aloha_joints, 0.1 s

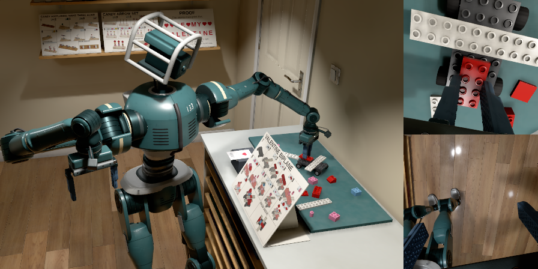R joints 131 80 -99 114 -69 115 -141, 330 -380 417, 0 0 -100, -2 -100 0, 110. L joints 88 113 -123 65 108 -59 -36, 88 738 76, 1 -1 -100, 30 -95 1, 25. Torso joints 467. Base. Camera 1366 -686 1136, -75 48 -46, 53 85 1
[1.531, 1.967, -2.155, 1.137, 1.888, -1.025, -0.625, 0.22, 2.295, 1.394, -1.733, 1.985, -1.212, 2.014, -2.461, 1.00, 0.467, 0.000, 0.000, 0.000]

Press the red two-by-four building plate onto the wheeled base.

[1.530, 1.968, -2.153, 1.138, 1.888, -1.025, -0.624, 0.13, 2.295, 1.393, -1.733, 1.985, -1.212, 2.014, -2.461, 1.00, 0.467, 0.000, 0.000, 0.000]
